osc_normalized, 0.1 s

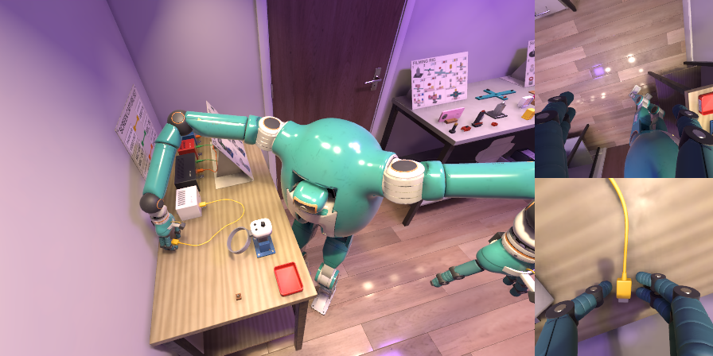R 474 -411 17, 0 1 -100, 88 47 0, 31, tips 0 -24 145, 12 24 147, -12 24 146. L 224 440 295, 0 0 -100, 53 -85 0, 126, tips 0 75 145, 12 -74 147, -12 -74 147. Base. Camera 635 239 837, -55 -47 -69, -59 80 -7

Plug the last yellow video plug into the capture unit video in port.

[0.000, 0.000, 0.000, 0.000, 0.000, 0.000, 0.67, 0.000, 0.000, 0.000, 0.000, 0.000, 0.000, 0.000, 0.000, 0.000, 0.000, 0.000, 0.000, 0.000, 0.000, 0.000, -1.00, 0.000, 0.000, 0.000, 0.000, 0.000, 0.000, 0.000, 0.000, 0.000, 0.000, 0.000, 0.000]
